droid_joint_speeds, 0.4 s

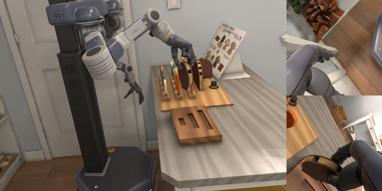R joints 65 82 -73 118 60 -82 20, 470 -251 986, 12 -29 -95, 92 39 -1, 16, tips 15 32 124, 23 63 126, 7 63 125, -11 43 56, -22 42 51. L joints -5 -44 36 94 38 -50 -44, 92 359 562, -42 0 -91, -91 0 42, 96, tips 15 12 123, 21 -106 124, 4 -106 125, -13 -107 122, -28 -104 102. Torso joints 520. Base. Camera 470 -1275 1310, -17 90 -40, 99 13 -11

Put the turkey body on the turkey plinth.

[0.64, -0.28, -0.27, -0.01, -0.25, 0.28, -0.20, 0.99, 0.000, 0.000, 0.000, 0.000, 0.000, 0.000, 0.000, 0.000, 0.000, 0.000, 0.000, 0.000, 0.000, 0.000, 0.000, 0.00, 0.00, 0.00, 0.00, 0.00, 0.00, 0.00, 0.00, 0.000, 0.000, 0.000, 0.000, 0.000, 0.000, 0.000, 0.000, 0.000, 0.000, 0.000, 0.000, 0.000, 0.000, 0.000, -0.001, 0.000, 0.000, 0.000]
